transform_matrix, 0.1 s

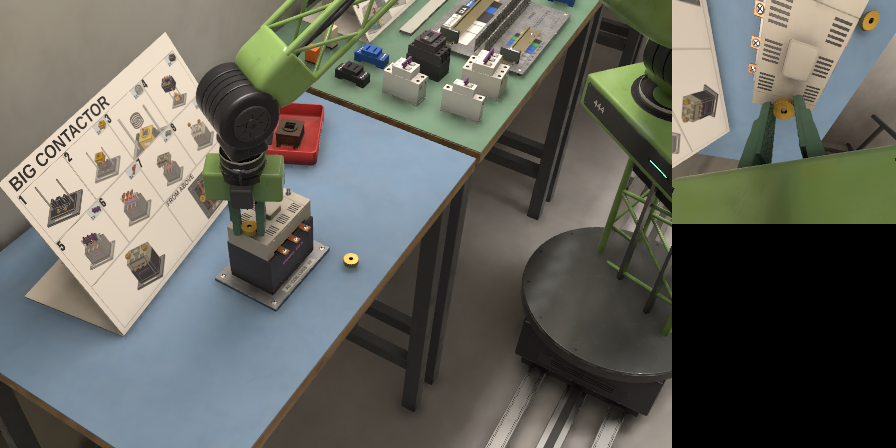R 982 160 126, 0 0 -100, -93 36 0, 24. Base. Camera 1154 1017 1024, -24 -66 -71, -94 34 1
matrix: -0.364 -0.931 0.000 0.982 -0.931 0.364 -0.002 0.160 0.002 -0.001 -1.000 0.126; gripper: 0.024
base: 0.000 0.000 0.000

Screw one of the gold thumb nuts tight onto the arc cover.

matrix: -0.650 -0.760 -0.001 0.982 -0.760 0.650 -0.002 0.160 0.002 -0.001 -1.000 0.126; gripper: 0.016
